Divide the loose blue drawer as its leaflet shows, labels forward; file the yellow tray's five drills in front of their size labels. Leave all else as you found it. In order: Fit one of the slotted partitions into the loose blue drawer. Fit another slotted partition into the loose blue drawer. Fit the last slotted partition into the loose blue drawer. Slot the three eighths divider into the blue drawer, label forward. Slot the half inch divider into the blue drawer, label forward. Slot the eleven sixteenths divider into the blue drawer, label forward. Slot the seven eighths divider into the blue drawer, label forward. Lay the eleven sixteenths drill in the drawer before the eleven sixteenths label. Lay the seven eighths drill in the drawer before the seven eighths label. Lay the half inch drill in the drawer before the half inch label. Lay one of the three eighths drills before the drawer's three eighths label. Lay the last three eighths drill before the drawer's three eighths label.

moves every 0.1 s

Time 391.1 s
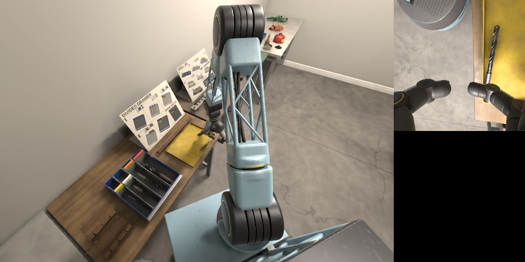C551 R533719406515598487425520563025t500475657i530623659m500523660r470625657e529546368

hold
hold
hold
R502500498
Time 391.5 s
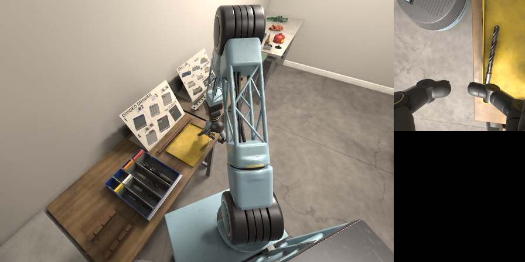C551 R533719406515598487425520563025t500475657i530623659m500523660r470625657e529546369

R513503488
R525507479
R530510475
R527512477
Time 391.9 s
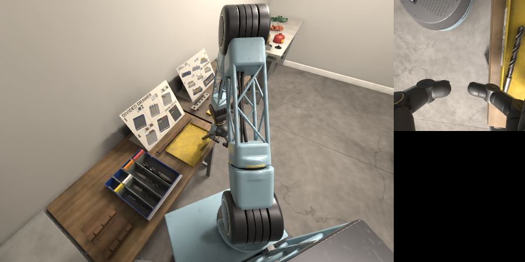C551 R542722398515598488425519563025t500475657i530623659m500523660r470625657e533546369

R516516485
R507517494
R501511499
R499503501i500502498r500499501
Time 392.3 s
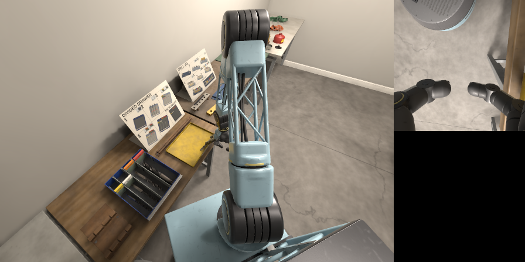C551 R547728394515598488425519563025t500475657i530624658m500523660r470626656e535549371

R495501503499500499500i500502498r500499501
R491500507
R490492508r500499501
R494486505i500503497
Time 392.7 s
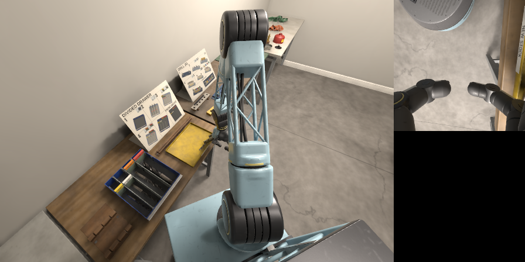C551 R544727397515598487425519563025t500475658i530623658m500523660r470625657e533549371

R503489497i500503497
R512498490
R511509492
R504514497
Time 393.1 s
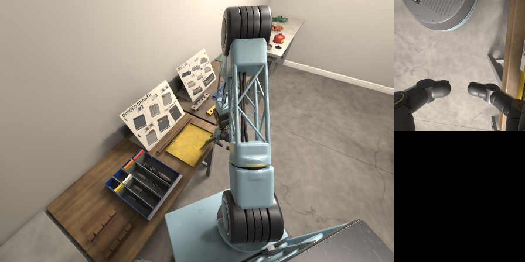C551 R547726395515598487425520563025t500474658i530623658m500523660r470625657e534548371

R499511500
R498503501r500499501
R493501506i500502498
R485499512
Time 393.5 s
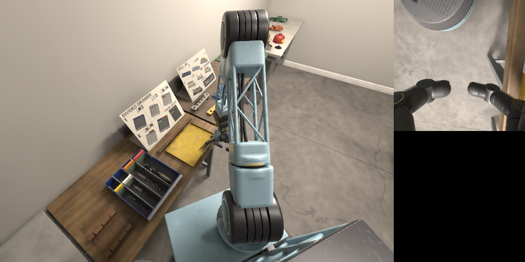C551 R545728396515598488425519563025t500474658i530624658m500523660r470625656e533550372

R482490515i500503498
R482481515
R483478515i500501498r500500499
R483483514i500500499
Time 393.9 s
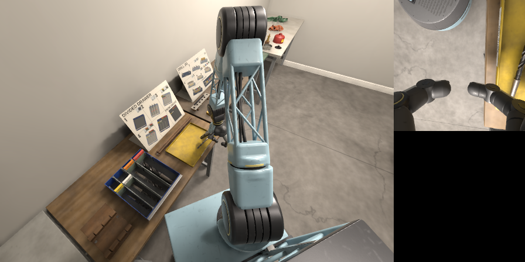C551 R538721402515598487425520563025t500474658i530625656m500523660r470624658e530546369

R481492516i500500501
R480498517r500505496
R486501511r500505496
hold
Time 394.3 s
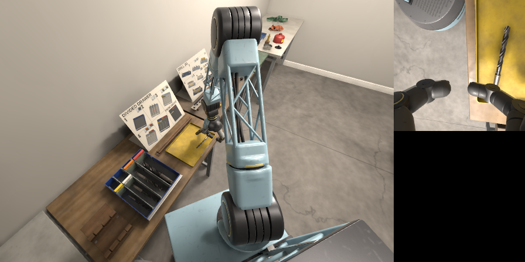C551 R530720408516598487425521563025t500474658i530625656m500523660r470623659e527547369

hold
hold
hold
hold
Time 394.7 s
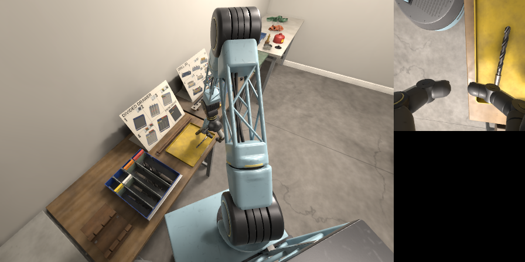C551 R530720408515598487425520563025t500474658i530625657m500523660r470625657e527547369

hold
R513504491500499500500t500503500m500496500
R525509481t500502500i500499501m500497499r500499501
R528512478501499500500t500507497i500495504m500488494r500496503
